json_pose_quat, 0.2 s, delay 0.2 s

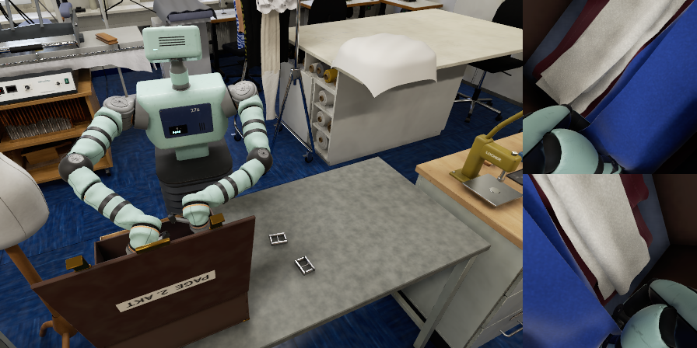R 546 -260 73, -50 -47 -73, 86 -17 -48, 0, tips 6 39 103, 17 34 102, 2 43 108. L 488 -31 65, -57 -3 -82, -81 -12 57, 0, tips 9 -40 104, 18 -40 105, 3 -44 107. Base. Camera 1261 -24 935, -77 20 -61, 27 96 -2
{"right": {"position": [0.546, -0.260, 0.073], "rotation": [0.003, -0.671, -0.644, 0.367], "gripper": 0.000, "thumb": [0.006, 0.039, 0.103], "index": [0.017, 0.034, 0.102], "middle": [0.002, 0.043, 0.108]}, "left": {"position": [0.488, -0.031, 0.065], "rotation": [0.207, 0.717, -0.629, -0.216], "gripper": 0.000, "thumb": [0.009, -0.040, 0.104], "index": [0.018, -0.040, 0.105], "middle": [0.003, -0.044, 0.107]}, "base": [0.000, 0.000, 0.000]}

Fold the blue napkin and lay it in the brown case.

{"right": {"position": [0.560, -0.258, 0.063], "rotation": [0.013, -0.671, -0.650, 0.358], "thumb": [0.018, 0.072, 0.081], "index": [0.013, 0.015, 0.090], "middle": [0.005, 0.025, 0.096]}, "left": {"position": [0.496, -0.030, 0.062], "rotation": [0.206, 0.718, -0.629, -0.216], "thumb": [0.019, -0.076, 0.081], "index": [0.014, -0.015, 0.089], "middle": [0.004, -0.028, 0.097]}}
